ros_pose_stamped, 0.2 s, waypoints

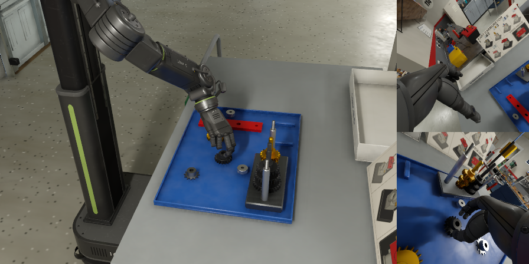R 466 -336 44, 2 -3 -100, 70 -71 4, 35, tips 13 16 104, 20 63 105, 5 63 105, -8 34 55, -18 33 50. L 500 -102 486, 0 0 -100, -100 0 0, 81, tips 13 10 103, 18 -89 104, 3 -90 105, -11 -90 102, -24 -88 86. Base. Camera 644 -1302 797, -20 79 -58, 98 22 -4
right_pose: {position: {x: 0.4664, y: -0.3358, z: 0.0438}, orientation: {x: 0.926, y: 0.378, z: 0.006, w: 0.017}}
right_gripper: {position: 0.0346}
right_thumb: {thumb_x: 0.0128, thumb_y: 0.0159, thumb_z: 0.1042}
right_index: {index_x: 0.0197, index_y: 0.0629, index_z: 0.1052}
right_middle: {middle_x: 0.0052, middle_y: 0.0634, middle_z: 0.1055}
right_ring: {ring_x: -0.0081, ring_y: 0.0342, ring_z: 0.0553}
right_little: {little_x: -0.0179, little_y: 0.0328, little_z: 0.0499}
left_pose: {position: {x: 0.5004, y: -0.1018, z: 0.4858}, orientation: {x: 0.707, y: -0.707, z: -0.001, w: 0.000}}
left_gripper: {position: 0.0806}
left_thumb: {thumb_x: 0.0127, thumb_y: 0.0103, thumb_z: 0.1033}
left_index: {index_x: 0.0177, index_y: -0.0890, index_z: 0.1043}
left_middle: {middle_x: 0.0033, middle_y: -0.0895, middle_z: 0.1052}
left_ring: {ring_x: -0.0105, ring_y: -0.0901, ring_z: 0.1021}
left_little: {little_x: -0.0237, little_y: -0.0879, little_z: 0.0857}
base: {forward: 0.0000, left: 0.0000, turn_left: 0.000}

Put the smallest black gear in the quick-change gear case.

right_pose: {position: {x: 0.4658, y: -0.3359, z: 0.0324}, orientation: {x: 0.924, y: 0.381, z: 0.006, w: 0.013}}
right_gripper: {position: 0.0348}
right_thumb: {thumb_x: 0.0130, thumb_y: 0.0156, thumb_z: 0.1042}
right_index: {index_x: 0.0197, index_y: 0.0631, index_z: 0.1051}
right_middle: {middle_x: 0.0052, middle_y: 0.0635, middle_z: 0.1054}
right_ring: {ring_x: -0.0081, ring_y: 0.0343, ring_z: 0.0549}
right_little: {little_x: -0.0179, little_y: 0.0328, little_z: 0.0498}
left_pose: {position: {x: 0.5002, y: -0.1020, z: 0.4859}, orientation: {x: 0.707, y: -0.707, z: -0.002, w: 0.000}}
base: {forward: 0.0001, left: -0.0002, turn_left: 0.000}
